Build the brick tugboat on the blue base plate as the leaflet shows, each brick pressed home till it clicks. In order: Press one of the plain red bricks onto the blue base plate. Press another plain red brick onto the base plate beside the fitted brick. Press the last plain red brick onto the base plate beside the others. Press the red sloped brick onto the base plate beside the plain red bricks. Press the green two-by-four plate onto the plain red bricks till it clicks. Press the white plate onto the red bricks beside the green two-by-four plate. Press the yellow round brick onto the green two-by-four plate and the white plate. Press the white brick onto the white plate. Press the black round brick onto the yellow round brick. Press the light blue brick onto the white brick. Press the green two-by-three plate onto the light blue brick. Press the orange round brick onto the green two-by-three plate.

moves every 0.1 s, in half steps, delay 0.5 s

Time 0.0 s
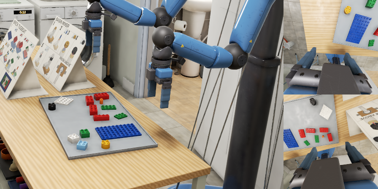C523 R454648717500600500462500592094e527614739 L521661609500600500462500592094e591624641

hold
B502501504
B507504514
B514507527
B520510539
B524513548
B527516555
L500502496 B528516558
B528516556
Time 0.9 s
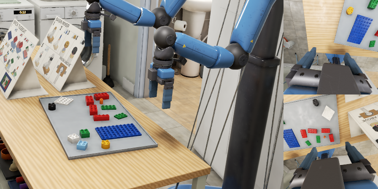C523 R453648712500600500459500591094e525614736 L523660606500600500459500591094e591624640

B525514552
B522512546
B517509536
B511506523
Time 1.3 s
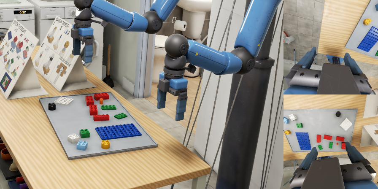C523 R445648671500600500443500582094e513614707 L533661579500600500444500583094e596624625

B504503510
hold
hold
hold
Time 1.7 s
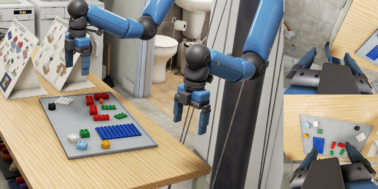C523 R446648638500600500432500574094e508614683 L546661559500600500432500574094e601624614

hold
hold
R500500496
hold
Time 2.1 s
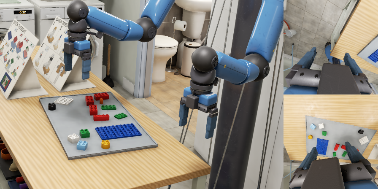C523 R447648635500600500431500573094e508614681 L548661558500600500431500573094e602624613

hold
hold
R504520514500502500460
R507544528500504500460
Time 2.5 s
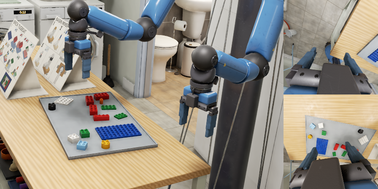C523 R447648635500600500431500573094e508614681 L548661558500600500431500573094e602624613

R511552549500504500460
R514548571500506500500
R519548591498510501460
R524550604498512501500
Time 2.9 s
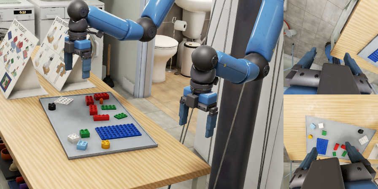C523 R447648635500600500431500573094e508614680 L548661558500600500431500573094e602624613

R526550610500512500500
R527548612502512499500
R526548610502512499500
R526550610501512502500
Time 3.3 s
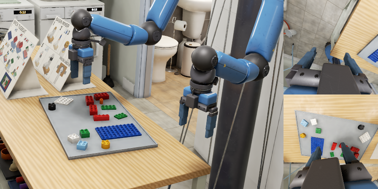C523 R449660648500600500435500576060e514619688 L548661558500600500431500573094e602624613

R523550610501512502500
R523548610502510499500
R524548611502510499500
R524550607501512502500
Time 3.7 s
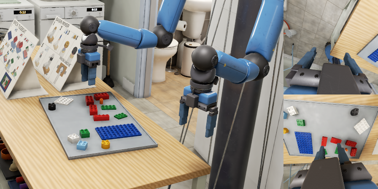C523 R455671672500600499442501581042e526625701 L548661558500600500431500573094e602624613

R521550594501510502500
R517548580502508499500
R513548557502506499500
R507546535503504501500
